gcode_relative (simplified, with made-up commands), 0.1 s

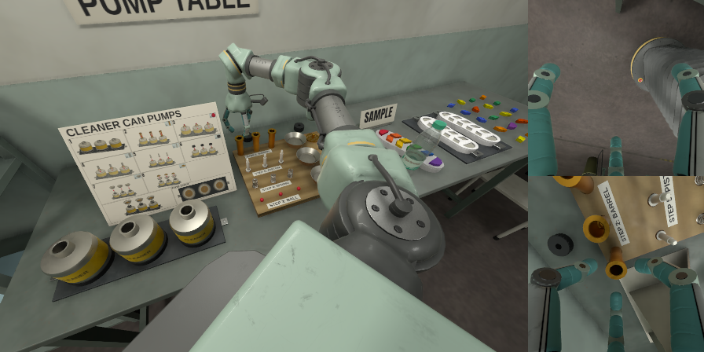R 554 -498 128, -1 0 -100, -13 99 0, 55, tips 0 -35 147, 30 18 147, -30 18 147. L 302 383 187, 0 0 -100, 33 -95 0, 142, tips 0 82 147, 71 -41 147, -71 -41 147. Base. Head -50 48. Camera 77 -60 567, 43 -52 -74, -77 -64 0

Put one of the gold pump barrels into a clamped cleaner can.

T1 G91 G1 X0.5 Y0.5 Z-0.8 A0.0 B0.0 C0.0 S54.8
